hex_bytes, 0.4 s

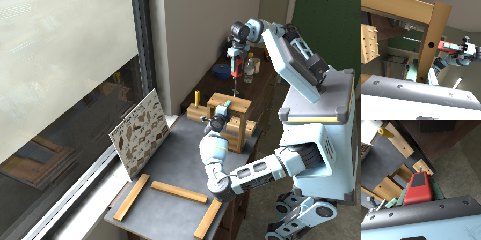R 268 850 1491, 0 100 -1, 81 1 59, 42. L 210 959 1315, 44 0 90, 0 -100 0, 18. Base. Camera 2078, -2 62 78, 100 4 0

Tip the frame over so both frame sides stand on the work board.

7BD5EF466800800800B5F800800800800800800FFF800800800
